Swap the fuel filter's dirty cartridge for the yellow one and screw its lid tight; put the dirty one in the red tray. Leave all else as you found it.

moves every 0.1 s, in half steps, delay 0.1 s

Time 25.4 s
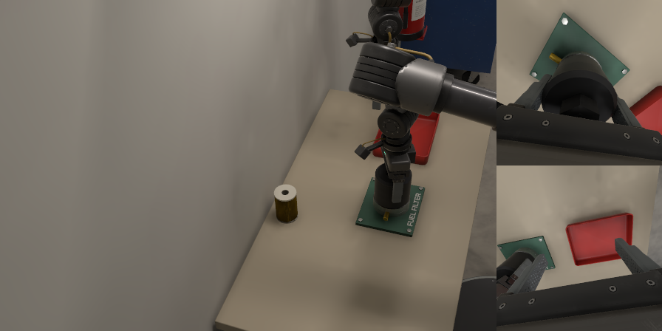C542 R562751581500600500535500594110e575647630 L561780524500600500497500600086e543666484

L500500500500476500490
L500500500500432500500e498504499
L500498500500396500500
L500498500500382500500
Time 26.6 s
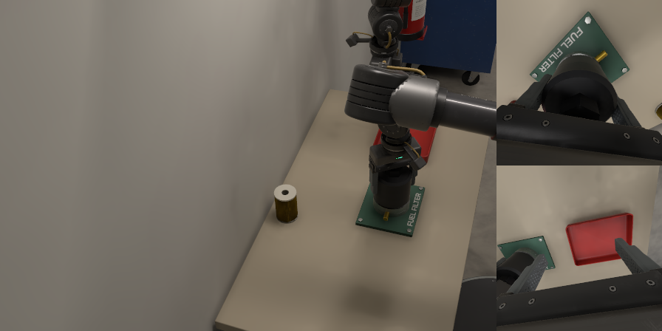C542 R562751581500600500535500594110e575647630 L561779524500600499405500468086e540674479

L500498500502380501500e494514487
L500498500500380500500
L500498500500378500500
L500498500500378500500
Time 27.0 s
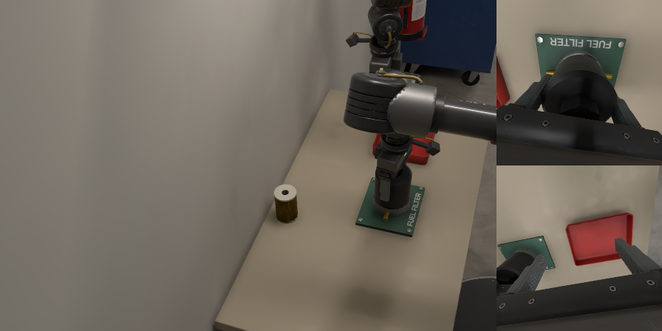C542 R562751581500600500535500594110e575647630 L561779524500600500456500410086e539677477

L500498500500378500500e497514493
L500498500500378500500
L500498500500378500500
L500498500500378500500
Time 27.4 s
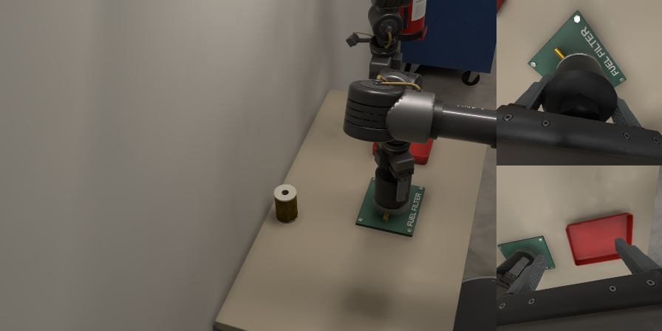C542 R562751581500600500535500594110e575647630 L561779524500600500524500403086e538680476

L500498500500380500500e497512493
L500498500500378500500
L500498500500378500500
L500498500500378500500e499504497
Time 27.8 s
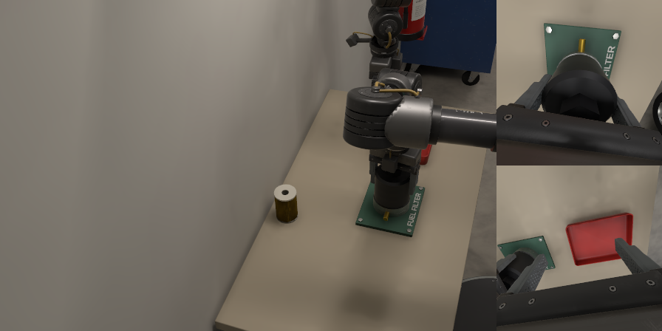C542 R562751581500600500535500594110e575647630 L561779524500600500591500459086e538683475

L500500500500402500500e501486503
L500500500500444500500
hold
hold
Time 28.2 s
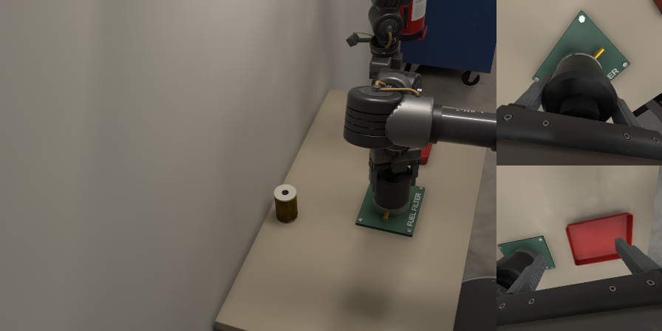C542 R562751581500600500535500594110e575647630 L561779524500600500599500512086e538683475

hold
L500500500500500500510
hold
hold
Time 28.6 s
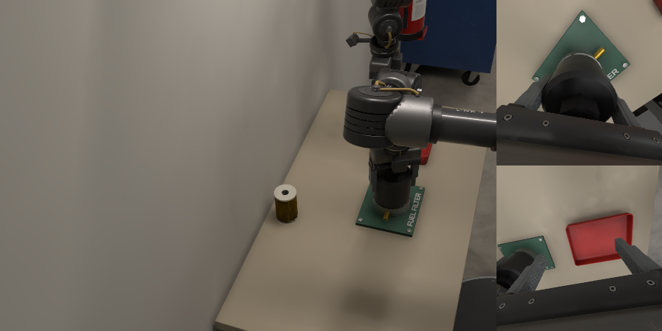C542 R562751581500600500535500594110e575647630 L561779524500600500599500512087e538683475

hold
L501500498500508500500
L503500499500546500500e501490503
L500498500500588500500
L500498500500618500500
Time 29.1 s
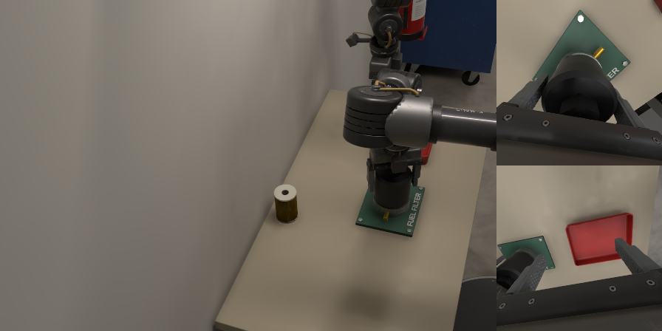C542 R562751581500600500535500594110e575647630 L561779524500600500600500508096e538682475

L500500500500624500500e503478507
L502500501500626500500
L500500500500624500500
L500498500500624500500e502480504
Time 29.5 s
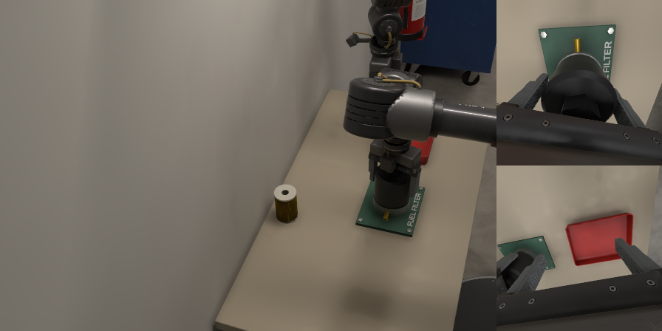C542 R562751581500600500535500594110e575647630 L561779524500600500572500431096e539679477

L498500499500626500500
L500500500500626500500
L500500500500626500500e505476508
L500498500501624498500
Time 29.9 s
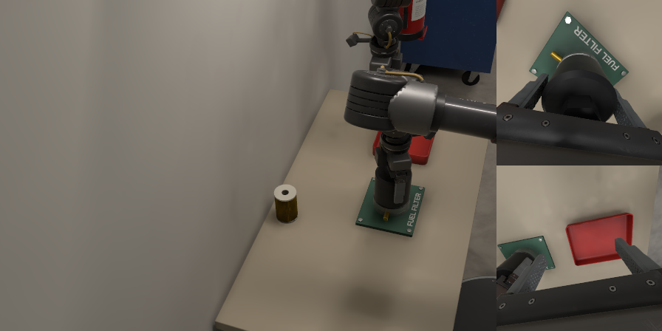C542 R562751581500600500535500594110e575647630 L561779524500600500498500400096e540676478

L500500500501624498500
L500500500500624500500
L500500500500626500500e508480514
L500500500500624500500
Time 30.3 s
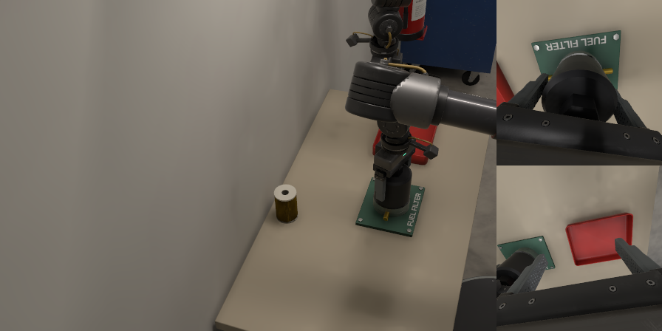C542 R562751581500600500535500594110e575647630 L561779524500600500433500426096e541672480

L500498500500624500500
L501500498500624500500e509480513
L501500498500626500500
L501500498500626500500
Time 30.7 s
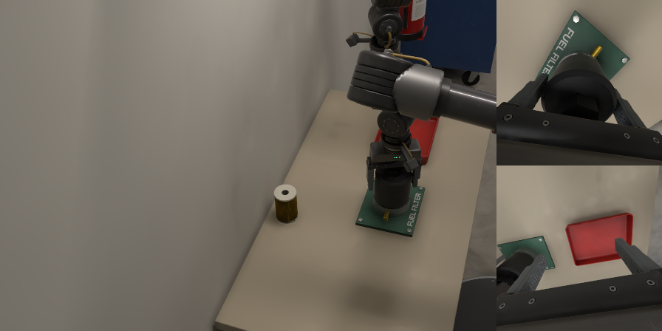C542 R562751581500600500535500594110e575647630 L561779524500600500400500509096e542668482

L502498501501624498500e499498497
L500500500501626498500
L500500500500618500500
L500500500500578500500
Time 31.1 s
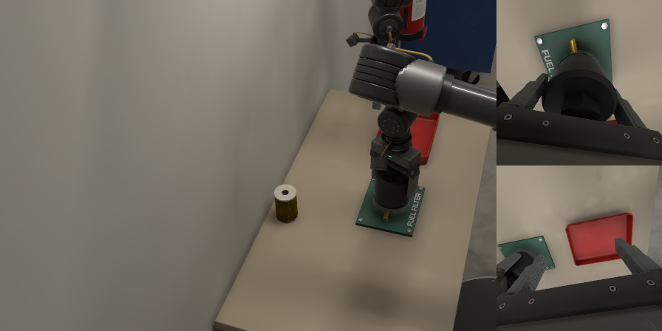C542 R562751581500600500535500594110e575647630 L561779524500600500439500580096e543667483

L502500501500536500500
hold
hold
hold
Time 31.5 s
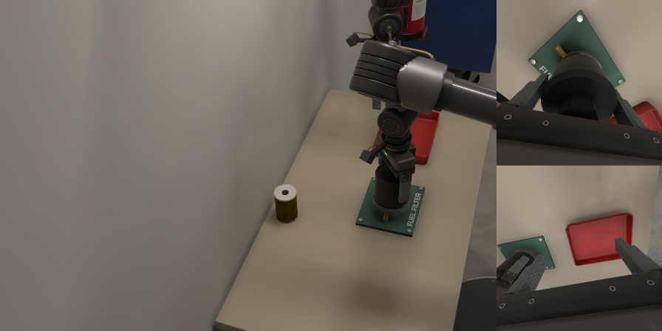C542 R562751581500600500535500594110e575647630 L561779524500600500471500596096e543666484

L500498500500500500460
L500498500500500500460
L500498500500500500460
L500500500500500500490
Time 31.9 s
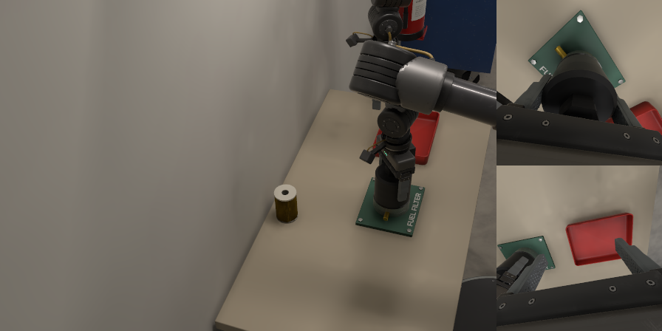C542 R562751581500600500535500594110e575647630 L561779524500600500471500596087e543666484

L500500500500476500490
L500500500500434500490
L500500500500396500500
L500500500500380500500
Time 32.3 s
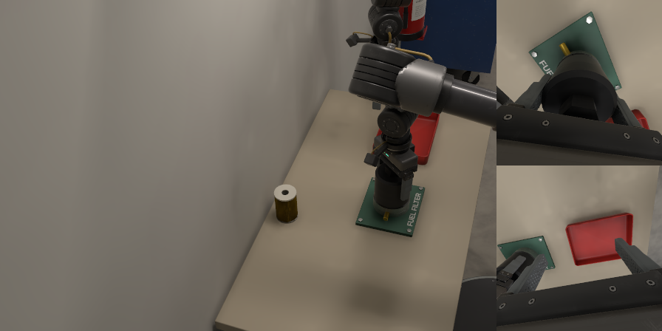C542 R562751581500600500535500594110e575647630 L561779524500600500447500585087e543666483

L500500500500378500500
L500500500500378500500e493514489
L500500500500378500500
L500500500500378500500
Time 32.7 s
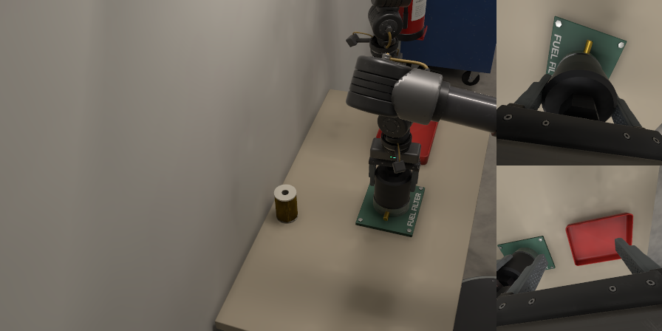C542 R562751581500600500535500594110e575647630 L561779524500600500402500521087e541670481

L500500500500380500500
L501500498500380500500
L501500498500378500500e495514492
L500500500500378500500
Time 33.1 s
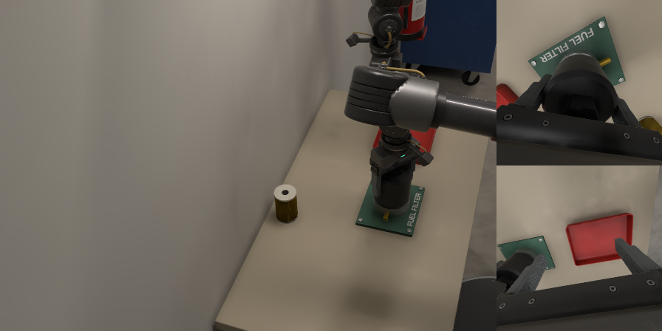C542 R562751581500600500535500594110e575647630 L561779524500600500416500445087e540674478

L500500500500378500500
L500500500500380500500
L501500498500380500500
L501500498500376500500e497514493
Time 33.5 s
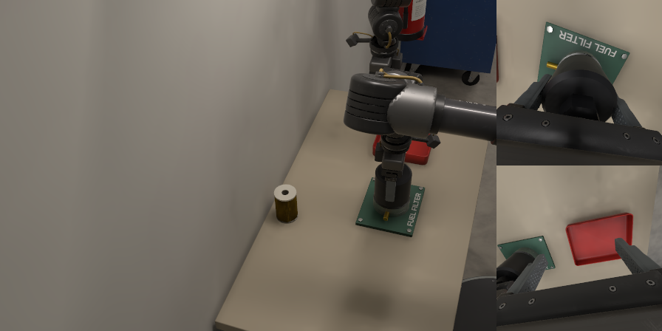C542 R562751581500600500535500594110e575647630 L561779524500600500481500402087e539677477

L500500500500378500500
L500500500500380500500
L500500500500378500500
L500500500500378500500e497518493
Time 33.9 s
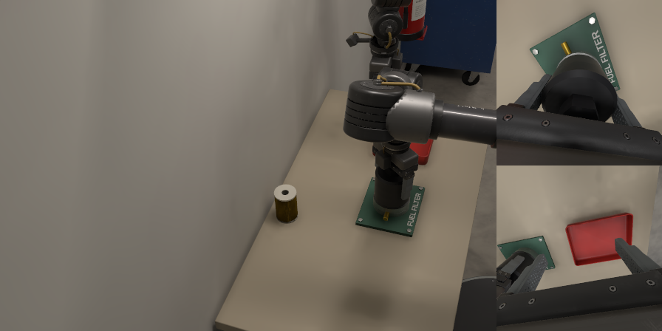C542 R562751581500600500535500594110e575647630 L561779524500600500557500418087e538680475

L500500500500378500500
L500500500500378500500
L500500500500378500500e497512493
L500500500500378500500e501488503
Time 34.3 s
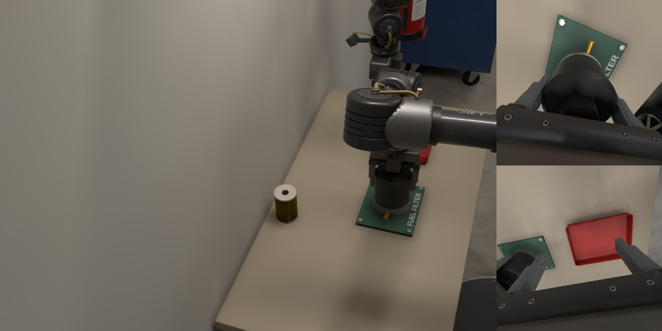C542 R562751581500600500535500594110e575647630 L561779524500600500599500485087e538684474

L500500500500404500500
L500500500500444500500
hold
hold
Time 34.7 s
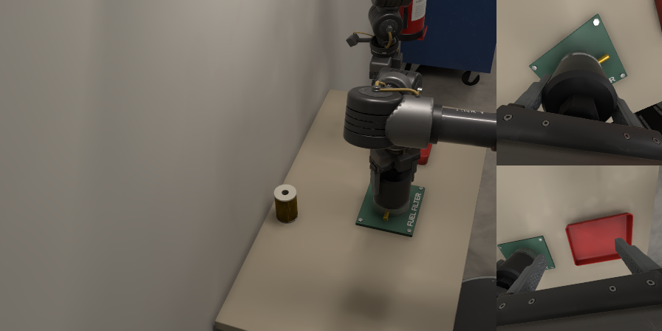C542 R562751581500600500535500594110e575647630 L561779524500600500593500536087e538683474

hold
L500500500500500500510
hold
hold
hold
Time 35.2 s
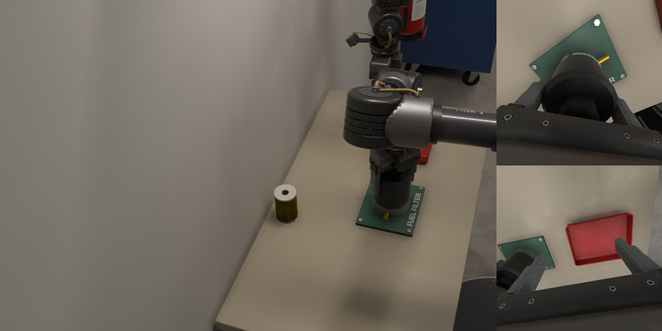C542 R562751581500600500535500594110e575647630 L561779524500600500593500538093e538683474

L500500500500508500500e501494503
L500500500500546500500e501484503
L500500500500588500500
L503500499500618500500
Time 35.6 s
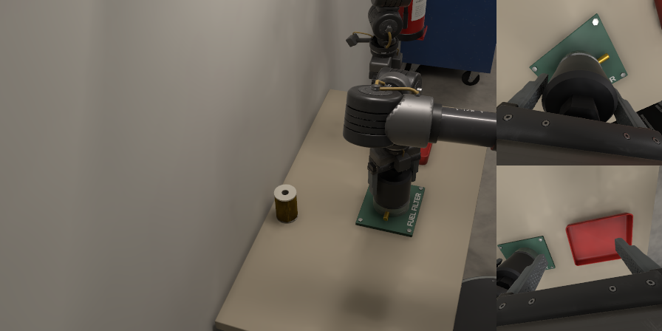C542 R562751581500600500535500594110e575647630 L561779524500600500596500529097e538682475

L500498500500624500500
L500498500500626500500e503480507
L500500500500626500500
L502500501500624500500
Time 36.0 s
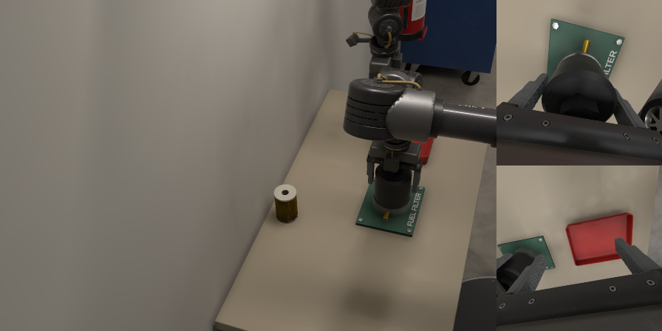C542 R562751581500600500535500594110e575647630 L561778524500600500588500452097e539679476

L500500500500624500500e505480508
L500500500500626500500
L501500498500626500500
L501498498500626500500e505482508
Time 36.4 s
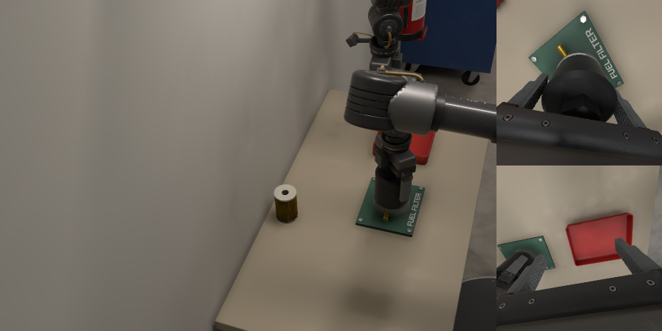C542 R562751581500600500535500594110e575647630 L561779524500600500525500403097e540675478

L500500500501624498500
L500500500501624498500e506478509
L500500500500624500500
L500498500500626500500
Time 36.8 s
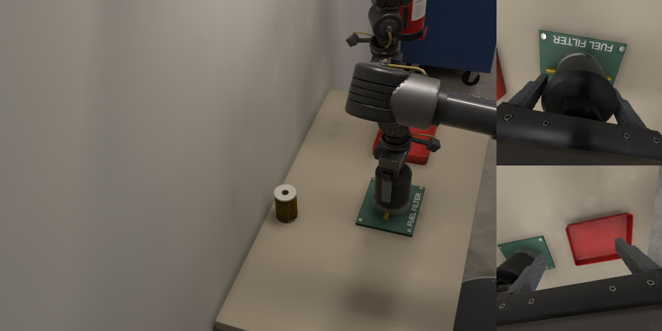C542 R562751581500600500535500594110e575647630 L561779524500600500455500411097e540672479

L500498500500626500500
L500500500500624500500e506478509
L501500498500626500500
L500500500500624500500
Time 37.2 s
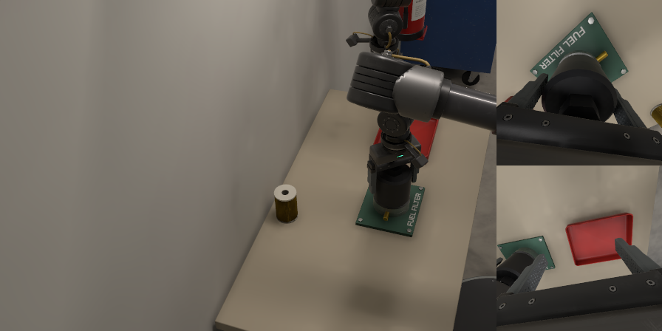C542 R562751581500600500535500594110e575647630 L561779524500600500401500483097e542668482

L500498500500626500500e508480510
L500500500501624498500e502496501
L501500498500618500500
L500500500500580500500e496506495
